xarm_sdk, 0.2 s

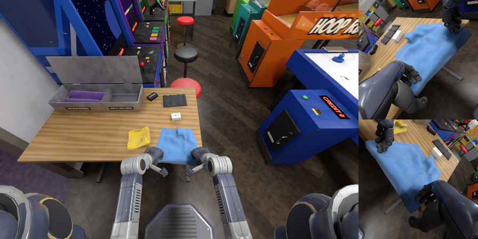R 367 -91 16, -4 -2 -100, 94 34 -4, 40, tips 15 19 124, 21 74 125, 4 75 125, -12 75 122, -28 76 109. L 366 110 17, -4 1 -100, -94 34 4, 41, tips 15 -19 124, 21 -74 126, 5 -75 126, -13 -75 121, -27 -77 109. Base. Head 0 52. Camera 106 0 710, 61 0 -79, 0 -100 0
right.set_servo_cartesian([367.1, -91.3, 16.0, -177.6, 0.0, 110.2])
right.set_gripper_position(357)
right.move_thumb(15.1, 18.8, 124.4)
right.move_index(21.0, 73.7, 125.1)
right.move_middle(4.0, 74.6, 125.0)
right.move_ring(-12.4, 74.7, 121.8)
right.move_little(-27.7, 76.5, 109.2)
left.set_servo_cartesian([365.7, 109.7, 16.6, 177.4, -0.2, -109.6])
left.set_gripper_position(360)
left.move_thumb(14.9, -18.8, 124.1)
left.move_index(20.9, -74.1, 125.7)
left.move_middle(4.7, -74.8, 125.5)
left.move_ring(-12.9, -75.0, 121.5)
left.move_little(-27.3, -76.8, 109.3)
base.move(0.0, 0.0, 0.0)
head.move(0.0, 52.0)

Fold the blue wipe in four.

right.set_servo_cartesian([365.2, -91.4, 13.7, -177.0, -0.1, 110.3])
right.set_gripper_position(356)
right.move_thumb(15.2, 18.8, 124.4)
right.move_index(21.1, 73.4, 125.1)
right.move_middle(4.1, 74.3, 125.5)
right.move_ring(-12.4, 74.7, 121.7)
left.set_servo_cartesian([365.1, 110.0, 14.9, 177.0, -0.2, -109.6])
left.set_gripper_position(355)
left.move_thumb(15.1, -18.7, 124.1)
left.move_index(21.0, -73.4, 125.5)
left.move_middle(4.8, -74.7, 125.9)
left.move_little(-27.4, -77.0, 109.3)
